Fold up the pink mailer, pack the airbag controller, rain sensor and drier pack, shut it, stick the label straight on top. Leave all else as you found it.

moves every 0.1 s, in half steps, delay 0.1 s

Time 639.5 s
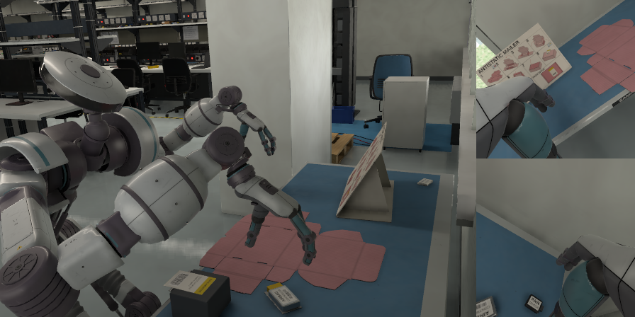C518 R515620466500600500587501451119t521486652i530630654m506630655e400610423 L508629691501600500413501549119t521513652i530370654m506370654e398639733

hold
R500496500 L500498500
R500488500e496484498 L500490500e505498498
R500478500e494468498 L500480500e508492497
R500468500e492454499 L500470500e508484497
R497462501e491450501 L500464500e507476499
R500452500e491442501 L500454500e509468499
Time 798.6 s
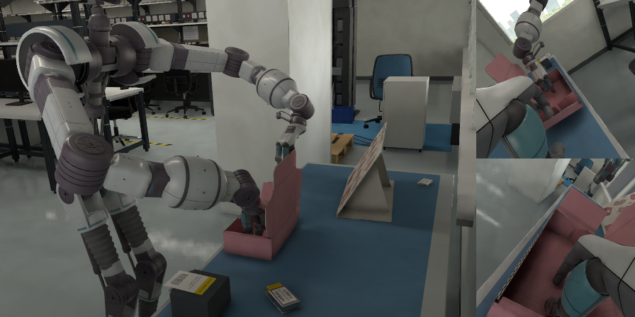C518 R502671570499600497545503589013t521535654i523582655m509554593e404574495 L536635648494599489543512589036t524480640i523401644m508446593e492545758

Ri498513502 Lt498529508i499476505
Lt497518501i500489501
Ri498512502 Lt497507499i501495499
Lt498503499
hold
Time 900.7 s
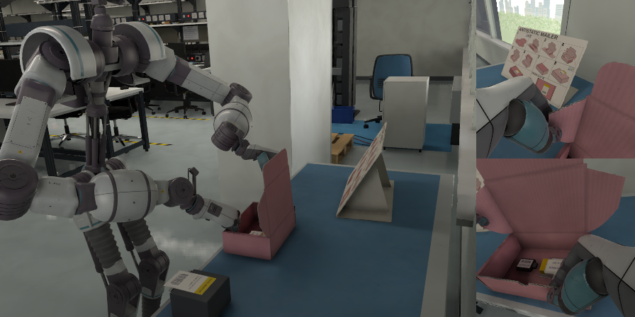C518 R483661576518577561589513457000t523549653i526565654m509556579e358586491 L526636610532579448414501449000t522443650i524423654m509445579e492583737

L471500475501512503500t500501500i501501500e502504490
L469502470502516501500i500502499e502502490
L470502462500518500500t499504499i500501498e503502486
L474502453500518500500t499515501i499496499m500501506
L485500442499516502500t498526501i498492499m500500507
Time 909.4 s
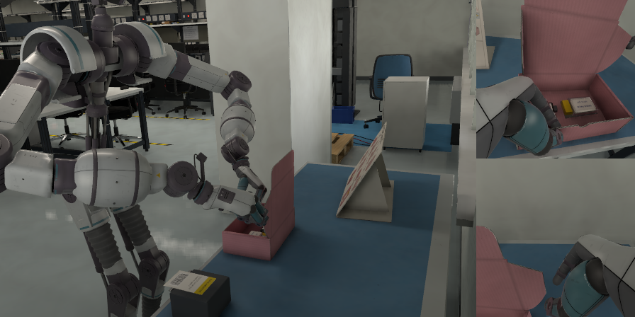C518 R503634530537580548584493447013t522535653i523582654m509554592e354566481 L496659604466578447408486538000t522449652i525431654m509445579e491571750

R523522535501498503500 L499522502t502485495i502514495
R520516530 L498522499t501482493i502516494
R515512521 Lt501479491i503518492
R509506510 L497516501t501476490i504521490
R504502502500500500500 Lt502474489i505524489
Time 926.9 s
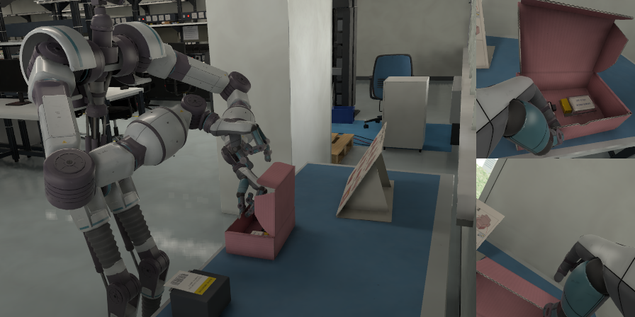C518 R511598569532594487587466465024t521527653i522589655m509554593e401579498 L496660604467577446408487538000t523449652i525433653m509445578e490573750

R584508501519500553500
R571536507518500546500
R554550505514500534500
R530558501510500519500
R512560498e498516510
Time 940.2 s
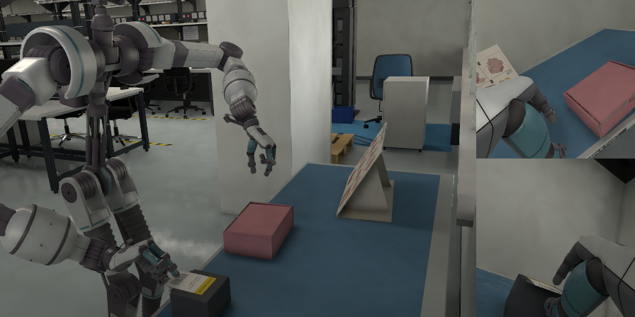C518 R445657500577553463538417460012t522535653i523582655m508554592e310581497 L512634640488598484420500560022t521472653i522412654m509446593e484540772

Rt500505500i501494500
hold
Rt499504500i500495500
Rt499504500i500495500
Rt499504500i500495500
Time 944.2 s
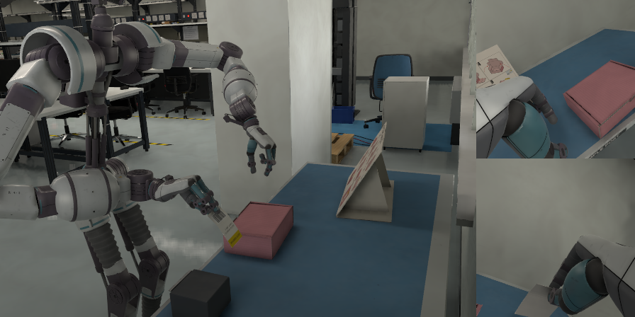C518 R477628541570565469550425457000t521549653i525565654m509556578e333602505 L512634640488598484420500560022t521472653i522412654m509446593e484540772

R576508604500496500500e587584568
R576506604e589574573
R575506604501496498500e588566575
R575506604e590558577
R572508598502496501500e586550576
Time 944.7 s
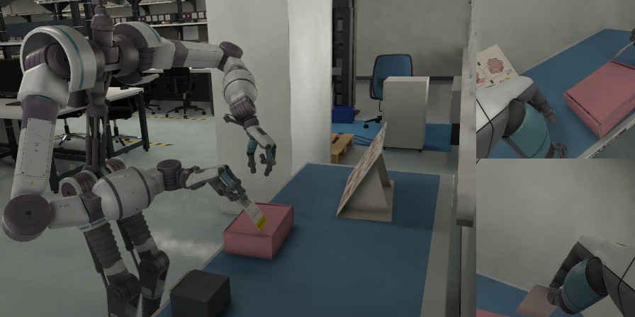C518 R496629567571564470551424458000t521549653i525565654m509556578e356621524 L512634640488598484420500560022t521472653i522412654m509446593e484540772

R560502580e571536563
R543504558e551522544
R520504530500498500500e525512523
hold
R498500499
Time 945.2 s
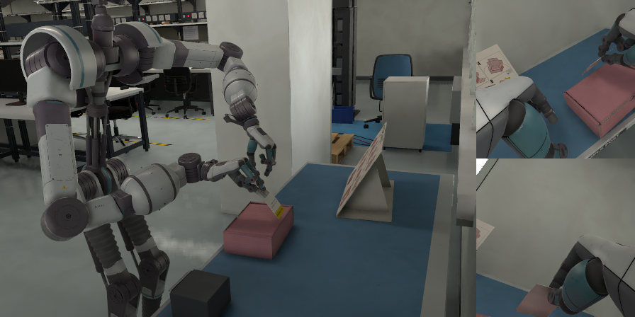C518 R508630583571564471552425459000t521549653i525565654m509556578e367627534 L512634640488598484420500560022t521472653i522412654m509446593e484540772

hold
hold
R499512502500502500500 L500506489501508503500
R498530504500504500500t502507498i501493498 L499514471501518507500
R493542508500504500500 L498526445503534514500
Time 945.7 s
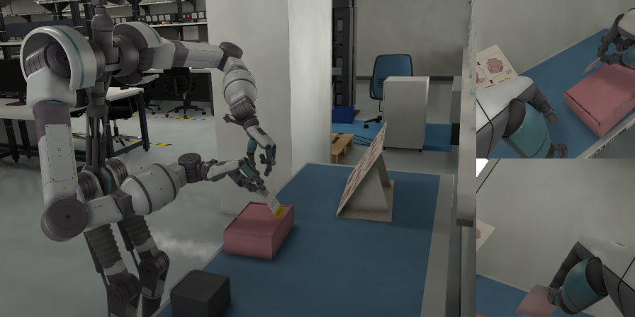C518 R507632583571564471551425458000t521549653i525565654m509556578e367628535 L512634639486598484422499563022t521472653i522412654m509446593e486540770

R484538508501504503500 L498536426503546519500
R475532509e483504504 L498538415504554521500e585490392
R473530508502500505500 L495540416504554521500e585488381
R474532507502500505500 L498536424503546519500
R475536509502500505500 L497534445501532513500
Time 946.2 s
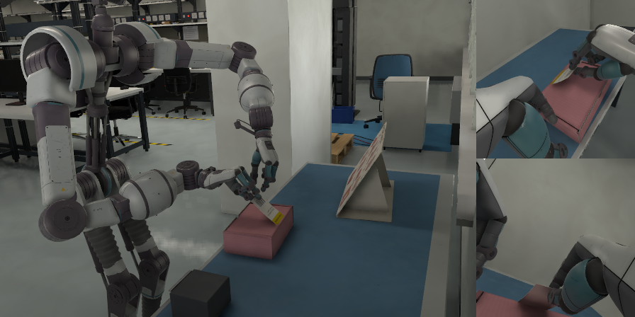C518 R503640585569566470552426457000t522549653i525565654m509556578e363629537 L510643621467594498455486588023t521472653i522412654m509446593e504540745

R477538510502500505500 L498528469501520507500
R481536510 L497526490
R484532508502500505500 L498526499499502502500
R489526506502500505500 L499522502
R492520503502500505500 L500516500
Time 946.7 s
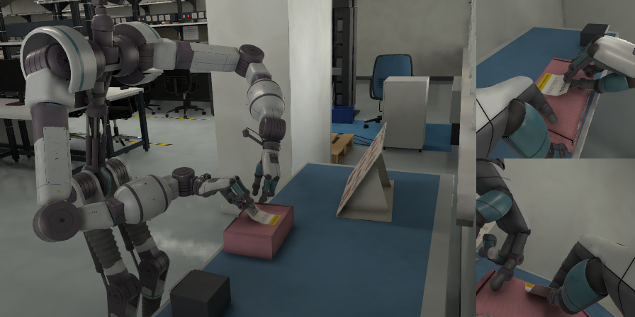C518 R497650587566569472555429455000t522549653i525565655m509556578e358631539 L509650615462592503467483593023t521472653i522412654m509446593e507544738

hold
L499508502i499498501
Li499496501
hold
Rt501507498i501494498
R503496497501500503500t500503499i500497499e506494491 L498514504i498495501
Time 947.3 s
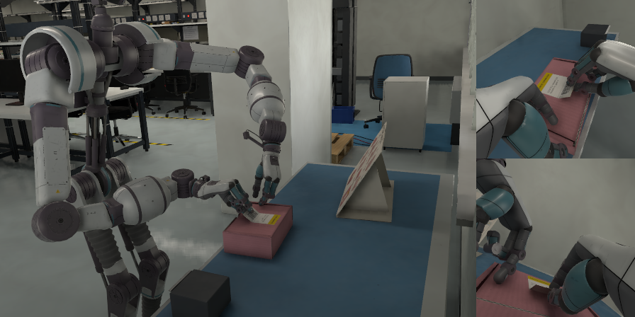C518 R497652588565571472556431455000t522549653i525565655m509556578e358631539 L509651615462593502467485593021t521472653i523415654m509446593e507544738

R505494493501500507500t500499500i500501500 L498522504i498494501
R511492489506498517500 L498524504
R513496490510494530500 Li498492502
R519492490510492539500t499499500i500501500e537486474 Li498490502
R519494490511490543500t499498500i500503500e548482472 Li497489502
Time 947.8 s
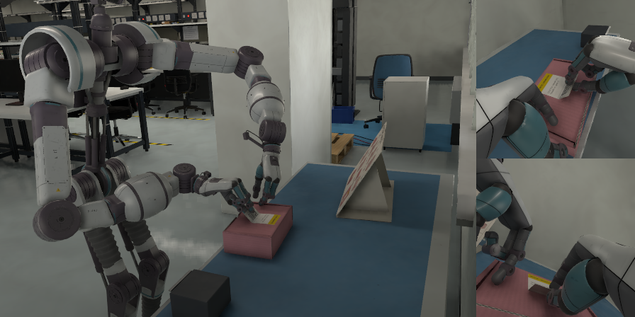C518 R498651586555580477566441454000t523548653i525567655m509556578e362628536 L509651614463593501466486593020t521472653i523417654m509446593e507544738

R522496489512488544500t498493500i499508500m500499502e556480473 Li497488502
R523500492514488546500t498487500i499511500m500499507e558478478 Li497487502
R523502492514488546500t497482500i498512500m500499508e563478482 Li497486502
R525502491514488545500t498479500i498512500m500500504e566476486 Li497485502
R522504494517488544500t498481499i498510500m500498505e564478487 Li497484502
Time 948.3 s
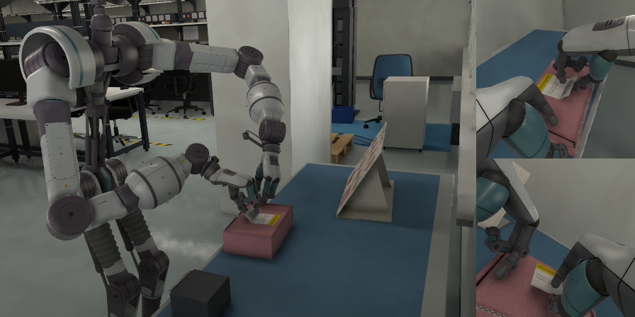C518 R501651585523597490586475457012t521534653i524579654m509555585e377623531 L509651614463593500466486593020t521472653i523416654m509446593e507544738

R519502495516488541500t499486499m500498505e560478490 Li497483502
R515504495515490538500e555480497 Li497482502
R512504498514492536500t501504501m500500503e551482501 Li496481502
R509506499511496526500t501505501m500502503 Li496481502
R505510498t501512500i501492499m500502501 Li496480502
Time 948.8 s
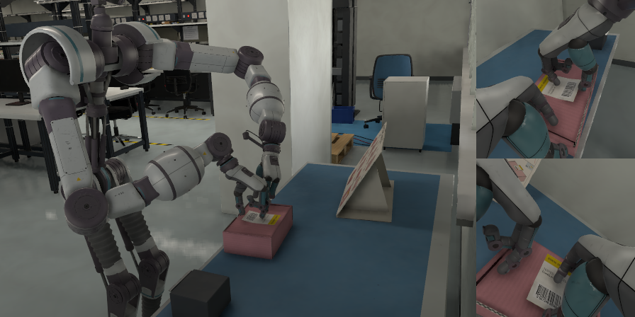C518 R502652585492600503592509463029t521520652i522587654m509553591e389619530 L509651615463593500466486593021t521472653i523416654m509446593e507544738

R500514500502500505500t501507500i501495499 Li496479501
R495514502t501499500i500503500
R492512503502500505500t500491501i499513501m500500501 Li496478501
R492512503t500490501i499515501 Li496478501
R495512502i499515501
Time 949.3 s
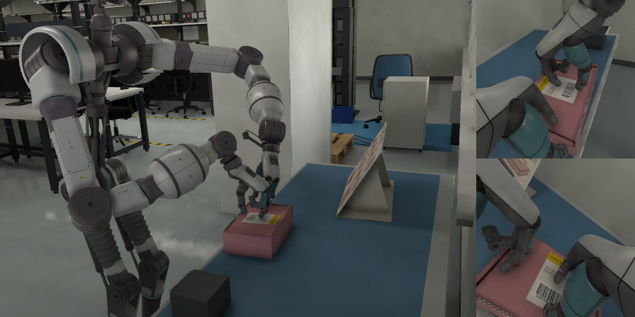C518 R501652586488599505592513463029t522522653i522588654m509555592e389619530 L509651615463593500466486593021t521472653i522414654m509446593e507544738

R496514500i499514501 Li496477501
R497514501i499513501
R497514501i499513501 Li496477501
Ri499513501
hold
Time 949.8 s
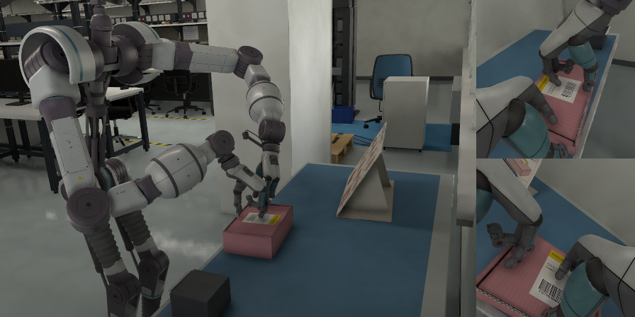C518 R500652587489599505592512463037t521518653i522596654m509554593e388619530 L509651615463593500466486593022t521472653i522413654m509446593e507544739

Ri499512500 Li496476501
hold
Ri499512500
L500526500
Li496476500
Ri500513501
R509514495 Li496475500
R512514492501500507500
R522514489
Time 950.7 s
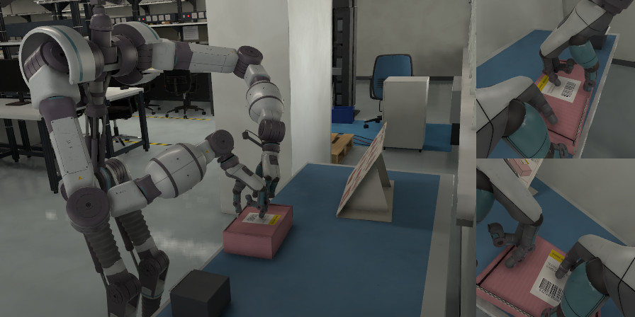C518 R500652587488599505592513464038t522518653i522598655m509554593e389619530 L509651615463593500466486593022t521472653i522412654m509446593e507544739

R532514485
R537516483i499512499
R540516482i499511499
R539516483
R535512484
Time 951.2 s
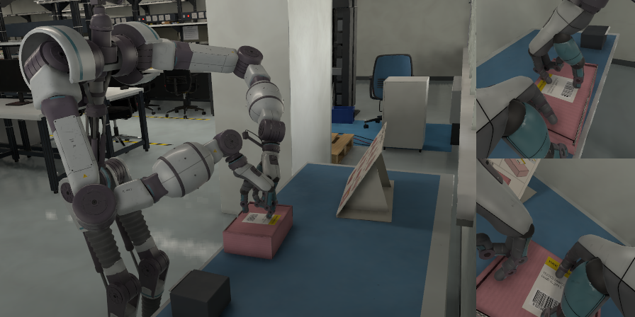C518 R506651584487599505592514464039t522518653i522599655m509554593e393618531 L509651615463593500466486593023t521472653i522412654m509446593e507544739

R522502487i499510500 Li496475500
R499492493e504494491
R458490498i499505500e473500481 Li496474501
R419492504i500495500e441506474
R394504507i501491500e417512475
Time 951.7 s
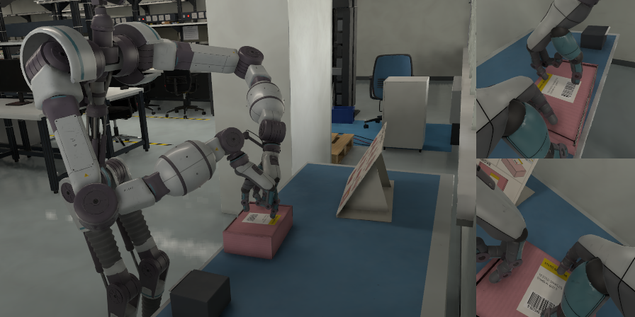C518 R501649583486599506592515464043t522518653i520608655m509554593e390617528 L509651615463593500467486593022t521472653i523414655m509446593e507544739

R399516509i501491500e419512480 Li495472500
R432526507i501494500
R470528505
R497522501i500499500
R509514499 Li495472500
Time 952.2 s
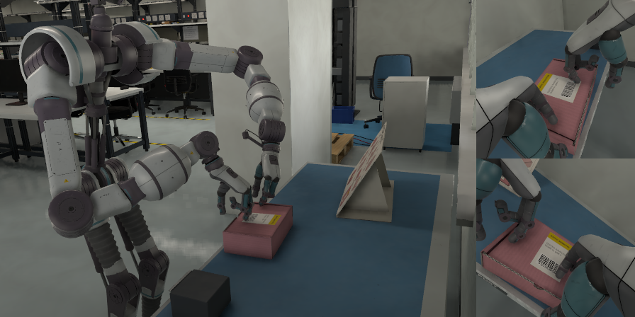C518 R486652585487599505592514464038t522518653i521598654m509554593e378619525 L509651615463593500466486593022t521472653i522413655m509446593e507544739

R520514493
R531512489
R541512484
R542512482i500507501
R542510482i500509501 Li495472499
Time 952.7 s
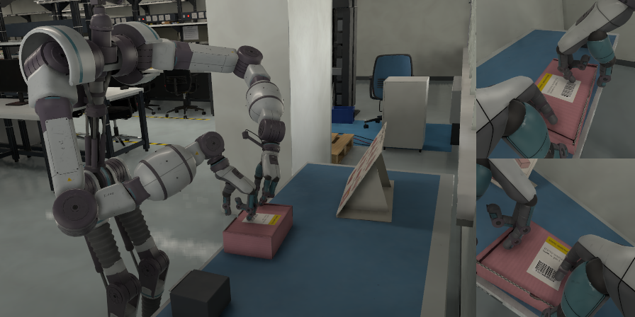C518 R492652583486599505592515464034t522518653i522591654m509554593e382619526 L509650615463593500466486593023t521472653i522412655m509446593e506544739

R542510482i499512501
R542510482i499513501
R540512482i498514501e524492499
R540512482i498514501e526490500
R542512480i498514501
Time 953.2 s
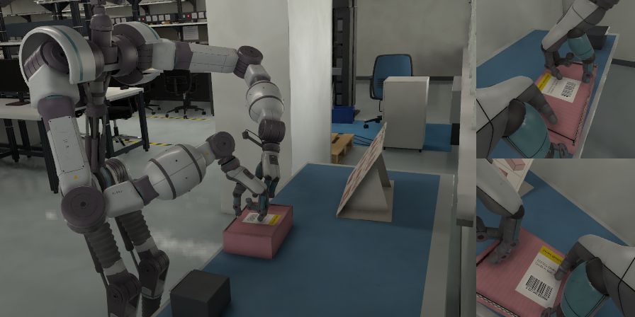C518 R501652579487599505592514464036t522518653i522595655m509554593e388617526 L509651615463593500466486593023t521472653i522412655m509446593e507544739

R542514480i499514500 Li496472499
R537512483i499514500
R524502488
R505492504
R473490539
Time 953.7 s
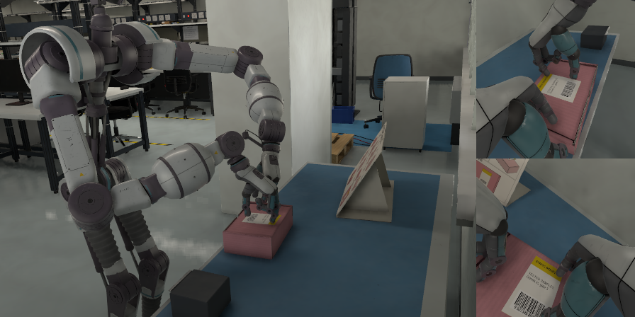C518 R507650577486599506592515464043t522518653i521608655m509554593e392616527 L509651615463593500466486593022t521472653i522412654m509446593e507544739

R446494575i500495500
R427506596i501490500e477528530 Li495473499
R430514588i501490500e477528530 Li496480499
R451522556e479520520 Li496483499
R478526521e485512511 Li497486500
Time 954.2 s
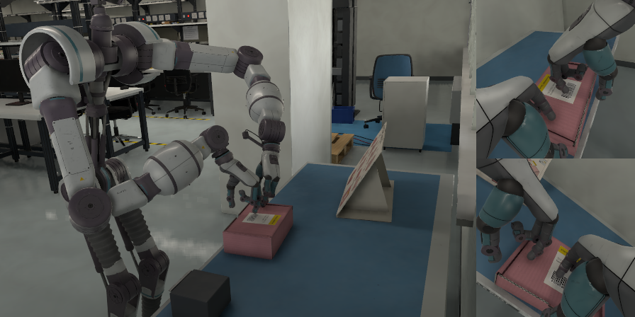C518 R491651597487599505592515464039t522517653i521599655m509554593e387622533 L509650615464593499466488593028t521472653i521402655m509446593e506544739

R498522499e493504501 Li497488500
R509516495 Li497490501
R521514491 Li497491501
R532514485 Li498492501
R540512482 Li498493500
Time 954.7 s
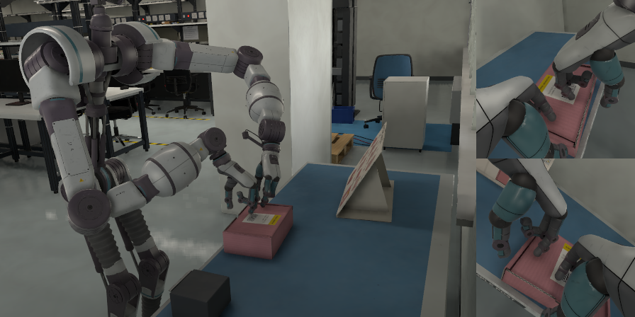C518 R493652596487599505592514464035t522518653i522591654m509554593e387622534 L509650614464593499466488593027t521472653i521404656m509446593e506544739

R542512480i499509501 Li498494500
R542512482i499511501 Li498496500
R542510482i498514501 Li498497501
R542510482i498516501 Li498498501
R542512482i498516501 Li499499501
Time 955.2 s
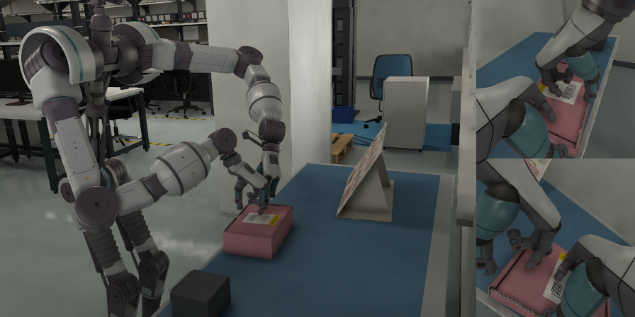C518 R502652592487599506592515464035t522518654i522592654m509554593e393620534 L509650614464593499466488593026t521472653i521406656m509446593e506544739

R540512482i498516500e524490499 Li499500500
R540514482i498517500e524488499 Li499501500
R542514480 Li499502500
R537510483i499515500 Li499503500
R524500488i499515500 Li499504500
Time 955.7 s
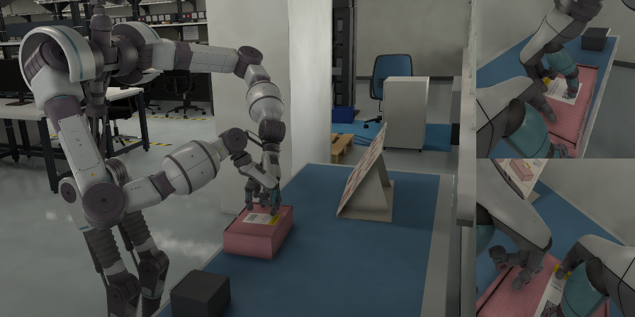C518 R511651589487599506592514464038t522518653i521598654m509554593e399618534 L510650614464593499466488593026t521472653i521407656m509446593e507544739

R500492494 Li500505499
R459490501
R419492504i501494500 Li499505499
R392502510i501489501e422514473 Li499505500
R397514510i501489501e424512476 Li499505500
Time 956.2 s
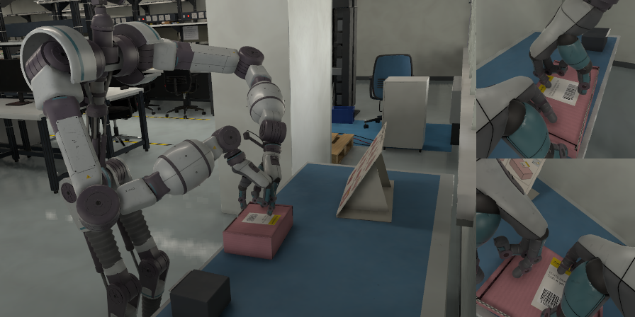C518 R498649589487599506592515464042t522518653i521605655m509554593e389619531 L510651613464593499466488593025t521472653i522409655m509446593e507545738

R431524511i501493500e445510486 Li499506500
R469526507
R497518503 Li500508500
R507516499i500499500
R517516494 Li500509499
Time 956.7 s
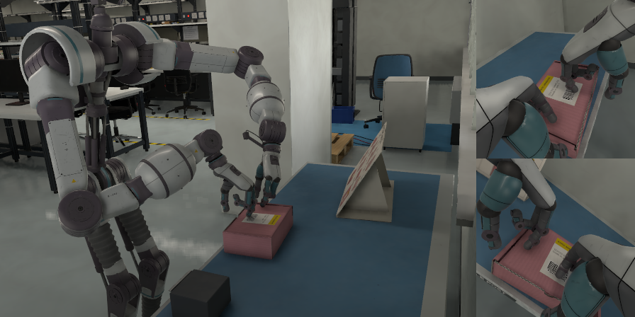C518 R489652590487599505592514463038t522517653i522598654m509554593e382621529 L510650613464593499466488593024t521472653i522409655m509446593e507544738

R528514490
R538512487i500505501 Li500510499
R542510487i499510501
R543510485i499513501
R536512486i498514501 Li500506499
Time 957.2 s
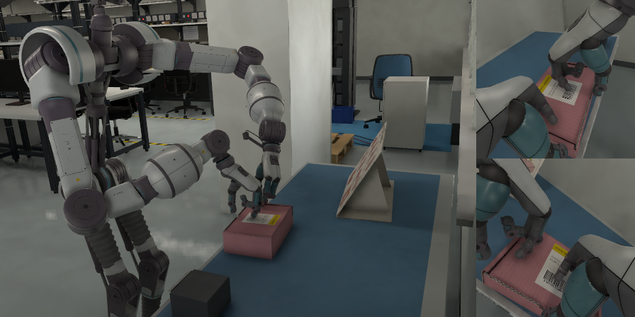C518 R497652588487599506592515464034t522518654i522590654m509554593e387620530 L510651614463593499466487593022t521472653i522413655m509446593e507545738

R522512489i498516501
Ri498517501 Li500505499
Ri498518501
Ri498518501 Li499502500
R505514498i498518500
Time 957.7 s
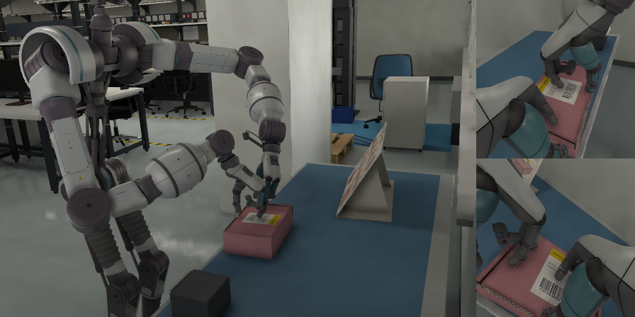C518 R499652587487599506592514464036t522518653i522594655m509554593e388619530 L509651614463593500466487593021t521472653i523415654m509446593e507545738

R505508498i498518500 L495518511i499501500
R505502498 L495510511t500501500i499500500
R502488490 L498494514506496500500t500504500i498496500e500482506
R496476483502498501500 L500476522505490498500t500508500i498492500e494472519
R481466462503494497500i501496500e472478458 L501460539503478493500t500509500i497488500
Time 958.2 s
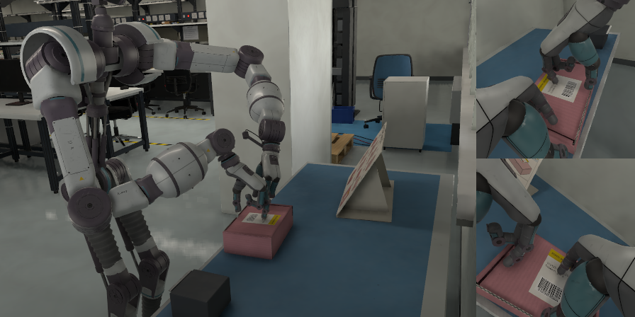C518 R499649585487599506592514464045t522518653i520612655m509554593e388619529 L510649616464593501463485592027t521475653i522411654m509446593e506542740

R458472438507490494500i502489500e437472436 L499454562499464487500i499491500
R445478417509488493500i501488500e409468422 L496454580496452483500e422506619
R441482411510488491500i501492500e394462420 L498454590495446481500e406518626
R441482405511488489500i500496500 L501460587497446481500
R441482401511486489500 L504466571496456483500
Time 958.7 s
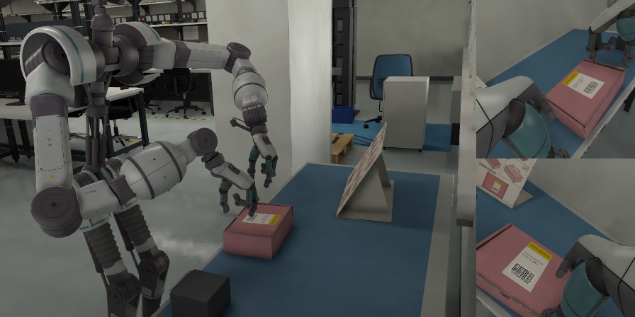C518 R487642566494599511596509474039t522518653i521599655m509554593e367610511 L511637635480597487429495571038t521482653i521402655m509446593e489541767

R439482395513484490500 L502478548498468488500
R437482395513484488500 L501492524500484494500
R441484401511486489500
R452488420510490491500
R468492446507492494500
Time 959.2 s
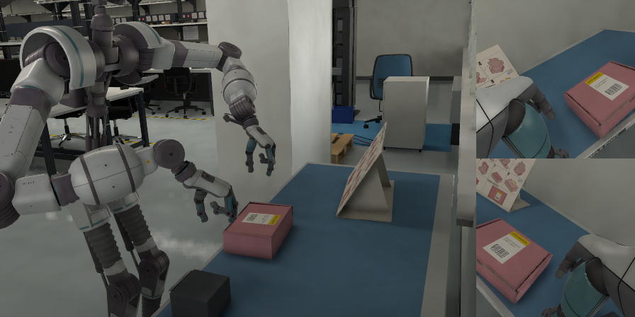C518 R473636543502598519599501487038t522518653i521598655m509554593e339591495 L512633640488598483420500560038t521482653i521402655m509446593e483540773

R485498474
hold
hold
hold
R498504499
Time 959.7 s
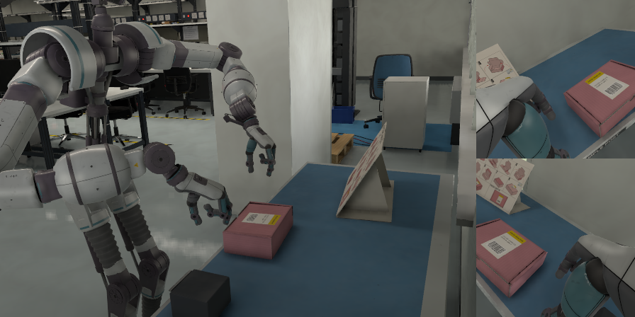C518 R471636539503598520599500489038t522518653i521598655m509554593e335587493 L512634641487598483420500560038t521482653i521402655m509446593e483540773

hold
hold
R497506501 L498504499
hold
hold
hold
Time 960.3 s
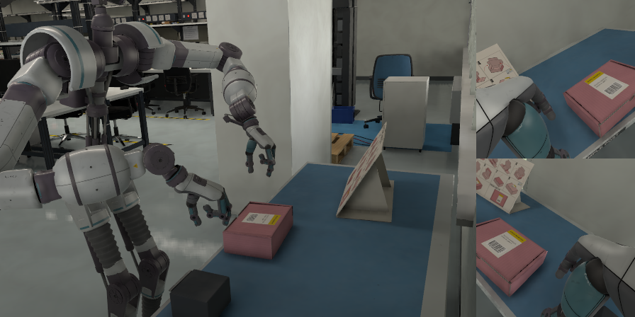C518 R471636539502598520599500489038t522518653i521598655m509554593e335587493 L511634641487598483420500560038t521482653i521402655m509446593e483540773

hold
hold
hold
hold
hold
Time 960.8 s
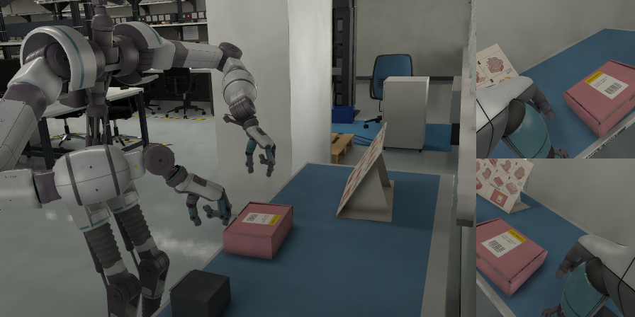C518 R471636539502598520599500489038t522518653i521598655m509554593e335587493 L511634641487598483420500560038t521482653i521402655m509446593e483540773

hold
hold
hold
hold
hold
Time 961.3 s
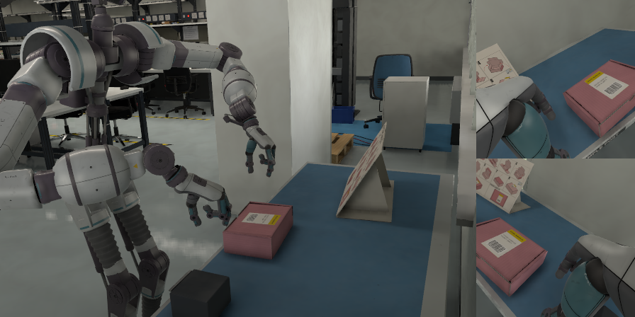C518 R471636539502598520599500489038t522518653i521598655m509554593e335587493 L511634641487598483420500560038t521482653i521402655m509446593e483540773

done
